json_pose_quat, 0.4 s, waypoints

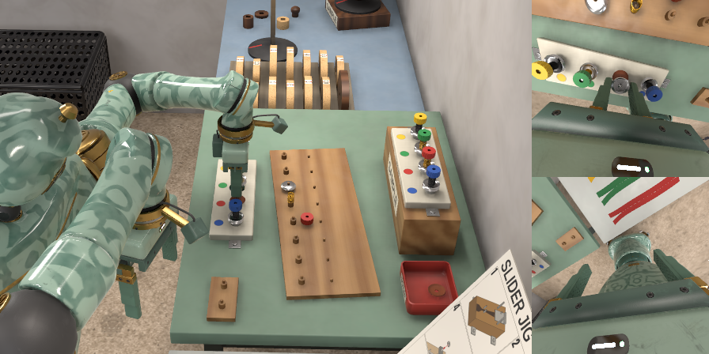R 348 32 231, 0 0 -100, 0 -100 0, 110. L 309 474 66, -1 0 -100, 31 -95 -1, 31. Base. Camera 746 -656 1014, -25 75 -61, 95 32 1
{"right": {"position": [0.348, 0.032, 0.231], "rotation": [0.000, 1.000, 0.000, 0.000], "gripper": 0.110}, "left": {"position": [0.309, 0.474, 0.066], "rotation": [0.003, -0.988, -0.155, 0.003], "gripper": 0.031}, "base": [0.000, 0.000, 0.000]}

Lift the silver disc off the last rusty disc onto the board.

{"left": {"position": [0.319, 0.497, 0.096], "rotation": [0.003, -0.988, -0.155, 0.002], "gripper": 0.015}}
